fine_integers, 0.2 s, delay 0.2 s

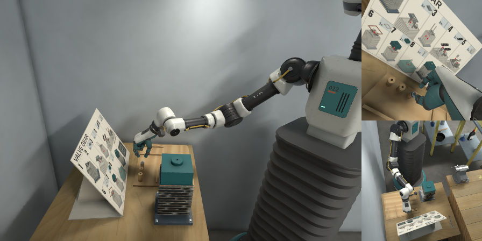R 491 -566 83, 0 0 -100, 81 -58 0, 9, tips 15 30 124, 15 63 125, 6 43 74, -10 40 66, -22 39 60. Base. Camera 942 199 698, -60 -68 -43, -77 63 8
49084,-56625,8350,27947,14304,-84,870,1483,2976,12447,1522,6341,12506,629,4349,7437,-965,4016,6580,-2151,3889,5970,0,0,0

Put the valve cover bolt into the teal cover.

48849,-56766,6381,27961,14310,43,910,1490,2955,12451,1508,6449,12533,622,4336,7454,-1005,4018,6614,-2097,3893,5981,3,0,-1
